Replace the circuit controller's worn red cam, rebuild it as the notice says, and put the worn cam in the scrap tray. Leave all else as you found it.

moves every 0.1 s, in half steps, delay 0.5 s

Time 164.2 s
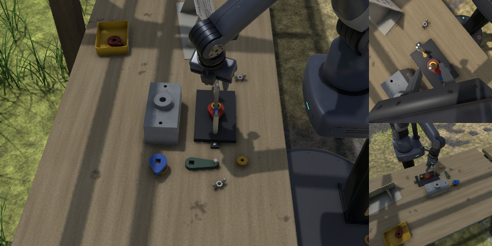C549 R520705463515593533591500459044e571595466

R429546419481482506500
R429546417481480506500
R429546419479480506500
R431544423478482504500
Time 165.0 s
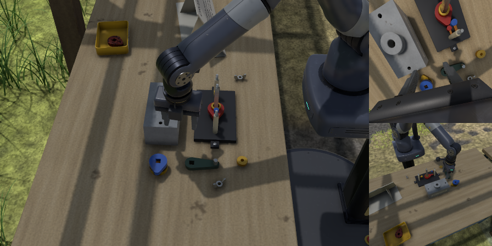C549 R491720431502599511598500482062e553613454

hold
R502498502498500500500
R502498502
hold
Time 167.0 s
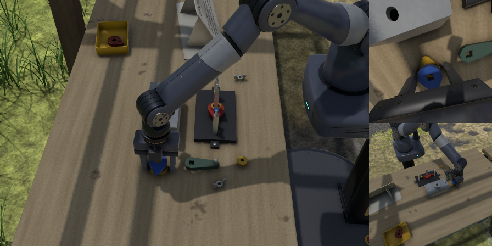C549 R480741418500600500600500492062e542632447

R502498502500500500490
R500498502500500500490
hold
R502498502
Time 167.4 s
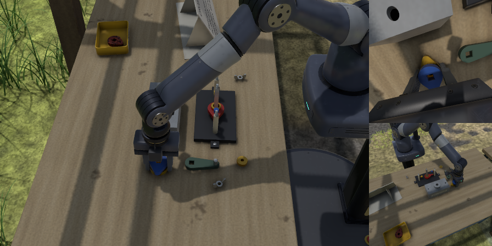C549 R480741418500600500600500493047e542632447

hold
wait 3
R502480502
R502460504
R509438509
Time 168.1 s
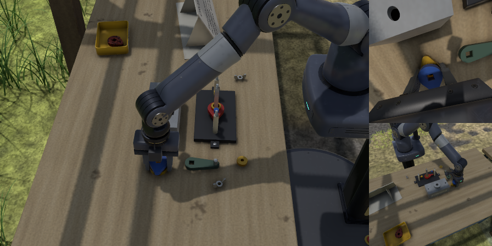C549 R480741418500600500600500493047e542632447

R516424516
R527418531
R541426548
R555438563
R564448574
R571460581
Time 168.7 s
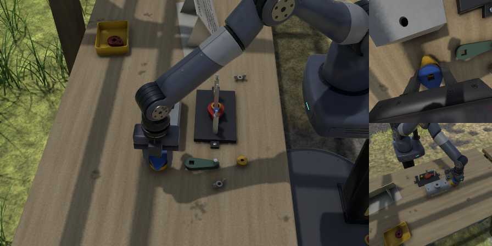C549 R482729420500600500600500493047e546624450

R573466585500498500500
R576466587
R578466586
R573468583
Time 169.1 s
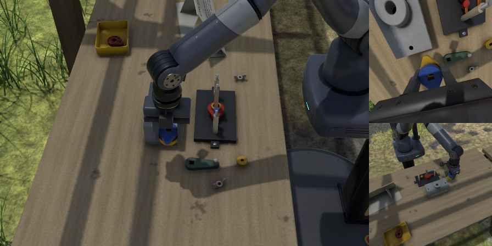C549 R493715433500600500600500493047e557608459

R569470581
R553476561
R534484537502498498500
R516494518
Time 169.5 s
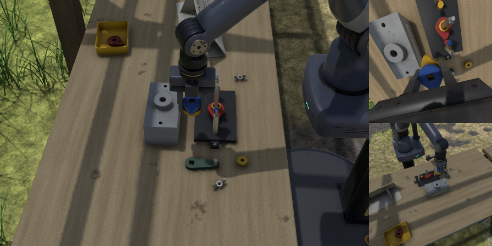C549 R507709449499600499600501494047e571595469

R505498508
hold
hold
R500510500500502500500
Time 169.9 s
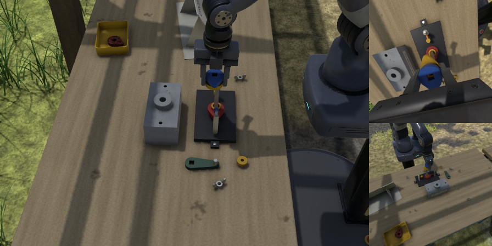C549 R520703463500600499600500494047e583589476

R500520500
R500526500
R500526500
R502528502
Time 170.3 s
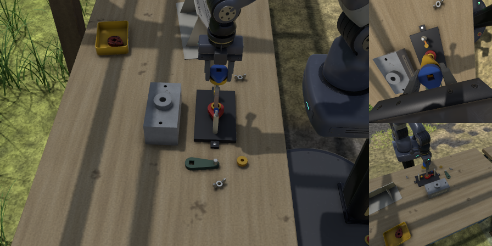C549 R521703465500600500600500494047e583588476

R502528502
R502530502
R502536500
R502546500
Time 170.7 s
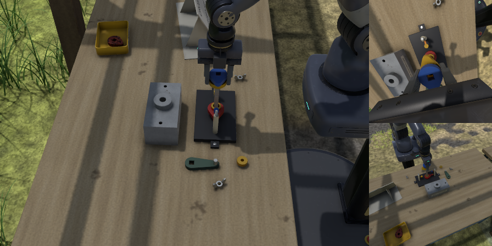C549 R521708465501600500600499494047e579590475

R502554502
R502552500
R502542500
R502528500
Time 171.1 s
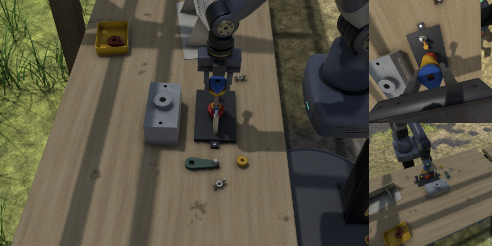C549 R521715465500600500600500493047e574592474

R502516500
R502506500
hold
hold
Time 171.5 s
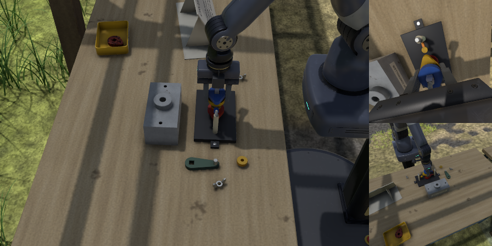C549 R521726465501600500600499493047e566597473

R502502500500500500515
R502498500
R502480500
R502456502
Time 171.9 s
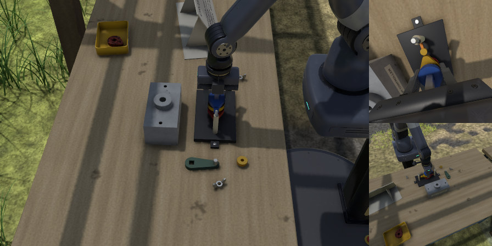C549 R521729465500600500600500493047e565598473

R502436502
R502422502
R502418502
R498424502500496500500
R482448500500478500500
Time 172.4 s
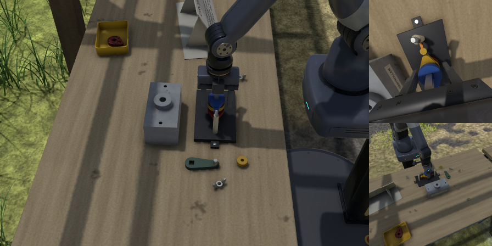C549 R521724464500600500600500493062e568596473

R461470496500456500506
R439494494500430500500
R421508492500408500500
R413518491502398500500
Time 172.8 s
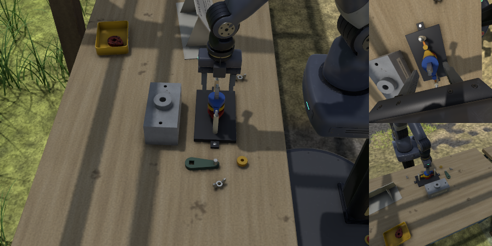C549 R521709465500600500600500494062e580590475

R408524490502392500500
R413524491500392500500
R415524493500396500500
R435518495500422502500
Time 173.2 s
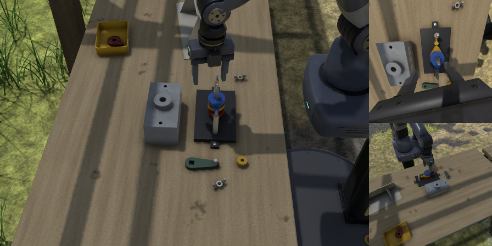C549 R511704463500600500594500534068e573593475

R459510494500448502500
R484502498500474502500
R498500500
hold
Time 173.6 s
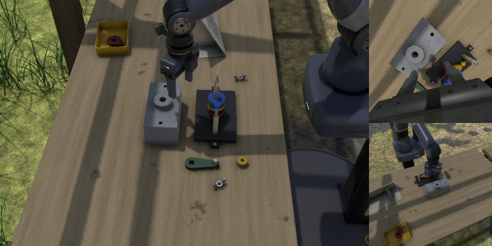C549 R490710461501600500540500592068e557604472

hold
hold
R502512502
R502526500
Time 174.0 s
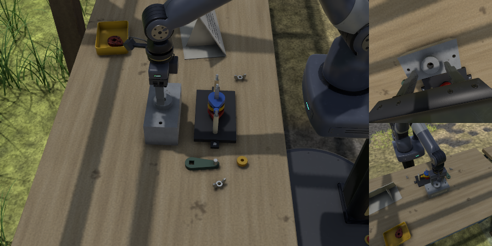C549 R482712460500600500507500600068e553608472

R502536500
R502538500
R502530502
R502516502
R502504502
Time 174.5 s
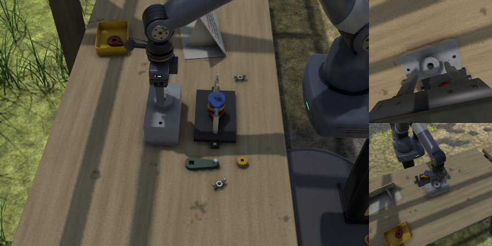C549 R482715460500600500507500600068e552609471

R502500502
hold
R502498502498500500460
R502498500498500500460
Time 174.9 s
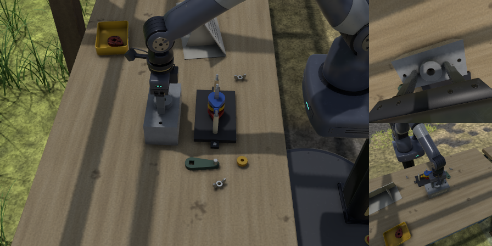C549 R482721460500600500508500600068e549612471

R502498500500500500460
R502498500500500500460
R502498502500500500490
R502498502500500500490
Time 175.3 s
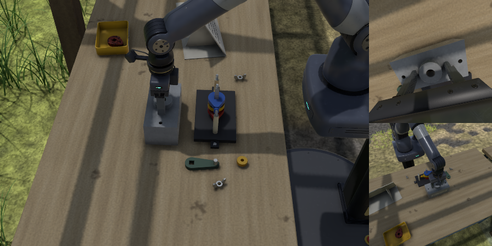C549 R483722460500600500508500600066e549612471

R502498502500500500490
hold
hold
hold
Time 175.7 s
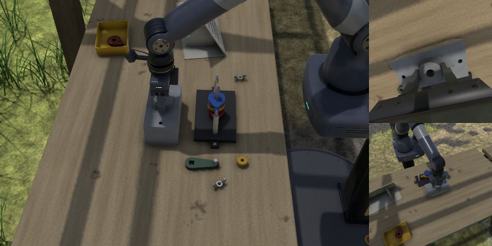C549 R483722460500600500508500600052e549612471

hold
R502480502
R504458502
R508430501
R521414504
R533412507
R545418507
R559428508
R571434509
R580442512
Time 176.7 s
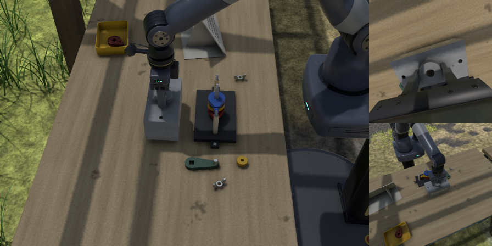C549 R484712460500600500508500600052e556606472

R586446513
R590450513500498500500
R586458511
R567476509
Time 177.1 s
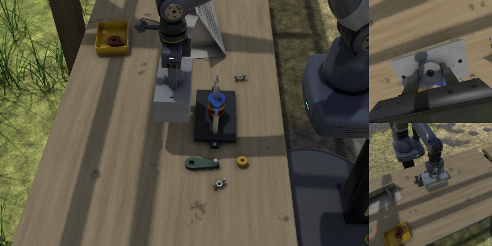C549 R495696461500600500507500600052e570595474

R543492506
R519498504
hold
hold
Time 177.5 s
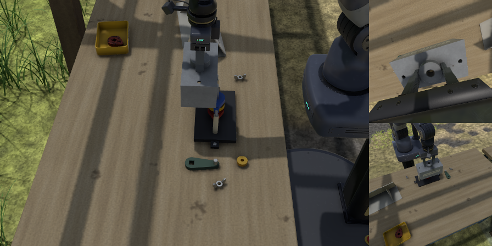C549 R515684464500600500507500600052e589586477

hold
R502510500
R502528500
R500544502
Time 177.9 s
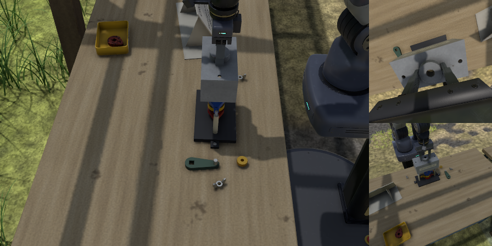C549 R521684465500600500507500600052e594585478

R500552502
R502556502
R502556500
R502554500
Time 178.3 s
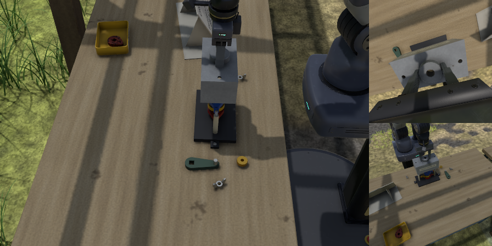C549 R521689465500600500507500600052e593585478

R502552502
R502540502
R502528502
R502524502
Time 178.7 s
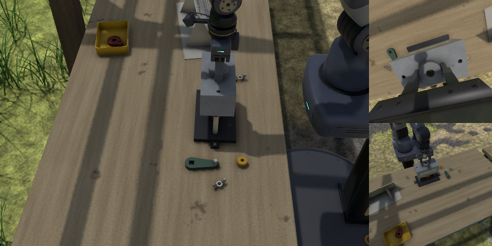C549 R521700465500600500507500600052e585588476

R502524502
R502522500
R502518500
R502514502
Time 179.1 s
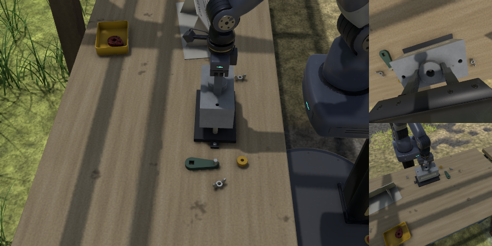C549 R521711465500600500507500600052e578591475

R502510502
R502504502
hold
hold
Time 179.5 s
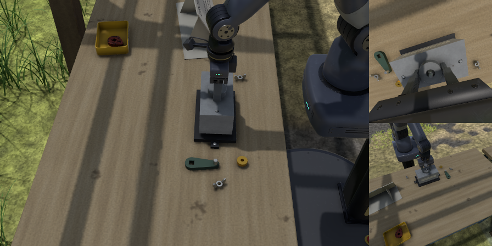C549 R521717465500600500507500600052e574593474

R502496502
hold
hold
hold
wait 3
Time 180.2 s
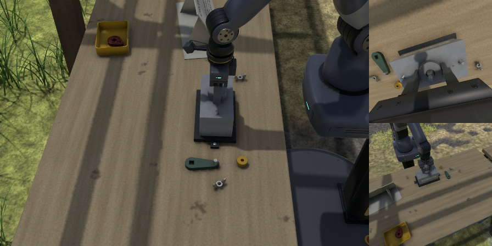C549 R521718465500600500507500600052e573593474

hold
R502500502500500500516
hold
R502502500
hold
R502500500
R502484500
R502462500
R500442502
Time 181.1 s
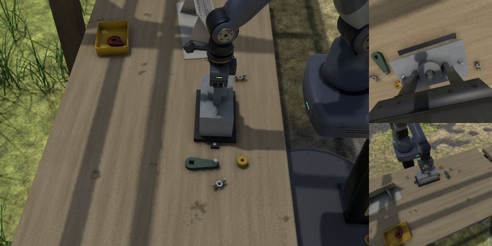C549 R521718465500600500507500600067e573593474

R502436504500504500500
R507450511500520500500
R512474523500542500468
R518494534500568500500
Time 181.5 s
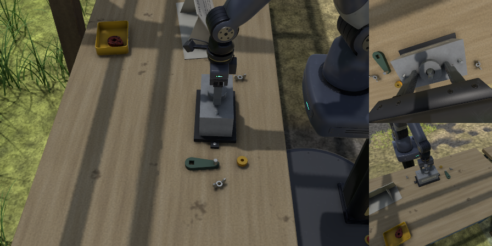C549 R521713465500600500507500600068e576592475

R523508542498586500500
R525518548498596500500
R527522549500600500500
R530526551500604500500
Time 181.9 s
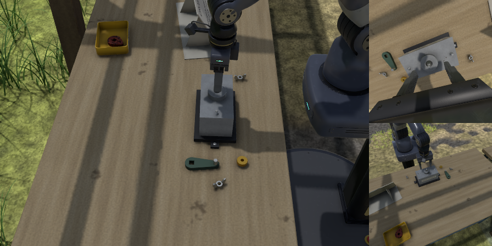C549 R522704467500600500523500597066e584588477

R528526551500604500500
R528526551500606500500
R527524549500604500500
R529526549500606500500
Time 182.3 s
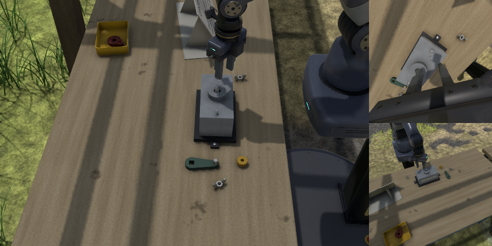C549 R527708477500600500581500559036e585587480

R527526549500604500500
R528528551500606500500
R527530549500602500500
R527540547500598500500
